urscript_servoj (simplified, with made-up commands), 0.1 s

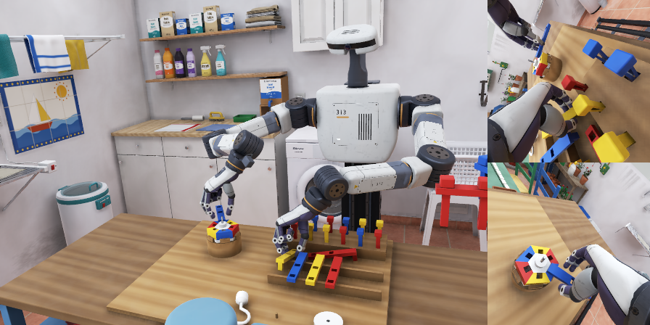R joints 68 51 -64 103 41 -108 98, 582 -339 103, 3 2 -100, 51 -86 0, 33, tips 15 23 124, 24 71 125, 6 71 125, -10 41 64, -22 39 59. L joints 72 6 -75 62 83 -56 -53, 640 -105 33, 31 0 -95, 10 99 3, 16, tips 15 -30 124, 24 -61 125, 6 -61 125, -10 -40 61, -21 -40 55. Torso joints 715. Base. Camera 1552 170 570, -88 -38 -28, -38 92 -8
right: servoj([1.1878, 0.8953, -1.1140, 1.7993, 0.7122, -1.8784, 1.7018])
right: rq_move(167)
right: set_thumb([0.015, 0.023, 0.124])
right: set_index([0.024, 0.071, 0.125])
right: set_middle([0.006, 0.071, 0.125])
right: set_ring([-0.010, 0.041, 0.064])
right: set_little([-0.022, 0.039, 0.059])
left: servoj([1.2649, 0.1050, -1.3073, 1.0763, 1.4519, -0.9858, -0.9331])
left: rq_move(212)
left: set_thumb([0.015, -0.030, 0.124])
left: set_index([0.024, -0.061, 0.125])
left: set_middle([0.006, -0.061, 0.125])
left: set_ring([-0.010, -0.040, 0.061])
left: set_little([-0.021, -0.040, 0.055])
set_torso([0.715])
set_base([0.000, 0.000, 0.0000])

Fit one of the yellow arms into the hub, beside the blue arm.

right: servoj([1.2303, 0.8904, -1.0887, 1.8012, 0.7371, -1.9267, 1.6730])
right: rq_move(166)
right: set_thumb([0.015, 0.022, 0.125])
right: set_ring([-0.010, 0.041, 0.066])
right: set_little([-0.021, 0.039, 0.059])
left: servoj([1.2844, 0.1105, -1.2976, 1.0928, 1.4550, -1.0071, -0.9167])
left: rq_move(251)
left: set_thumb([0.016, -0.047, 0.119])
left: set_index([0.023, -0.054, 0.123])
left: set_middle([0.005, -0.052, 0.122])
left: set_ring([-0.010, -0.040, 0.059])
left: set_little([-0.021, -0.040, 0.054])
